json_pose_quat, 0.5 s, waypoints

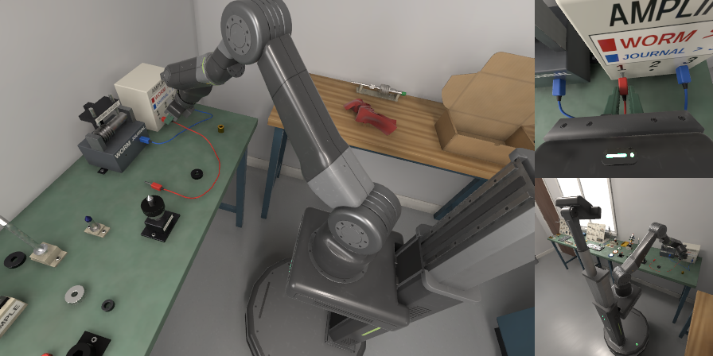R 729 -310 54, 59 0 -80, 0 -100 0, 15. Base. Camera 228 347 662, 10 -64 -76, -96 -27 10
{"arm": {"position": [0.729, -0.310, 0.054], "rotation": [0.001, -0.950, -0.002, -0.313], "gripper": 0.015}, "base": [0.000, 0.000, 0.000]}

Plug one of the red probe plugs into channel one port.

{"arm": {"position": [0.745, -0.309, 0.054], "rotation": [0.001, -0.948, -0.002, -0.319], "gripper": 0.000}}
